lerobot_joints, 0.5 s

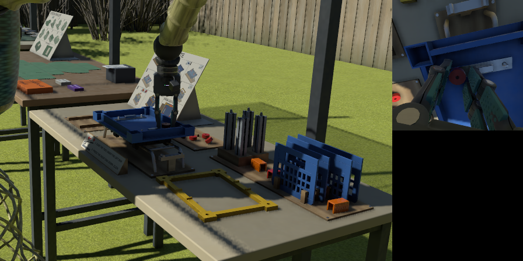R joints 112 30 45 118 -88 -52 -165, 617 -96 130, 1 -1 -100, -90 43 -1, 31. Torso joints 704. Base. Camera -112 -1554 562, 48 83 -27, 87 -49 5
{"j1.pos": 111.6, "j2.pos": 29.9, "j3.pos": 44.6, "j4.pos": 117.9, "j5.pos": -88.1, "j6.pos": -52.0, "j7.pos": -164.9, "grip.pos": 28, "t1.pos": 703.6, "forward.pos": 0.0, "left.pos": 0.0, "turn_left.pos": 0.0}

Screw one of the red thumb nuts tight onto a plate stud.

{"j1.pos": 112.0, "j2.pos": 29.6, "j3.pos": 43.9, "j4.pos": 117.9, "j5.pos": -87.8, "j6.pos": -51.2, "j7.pos": -147.3, "grip.pos": 17, "t1.pos": 704.2, "forward.pos": 0.2, "left.pos": 0.0, "turn_left.pos": 0.0}
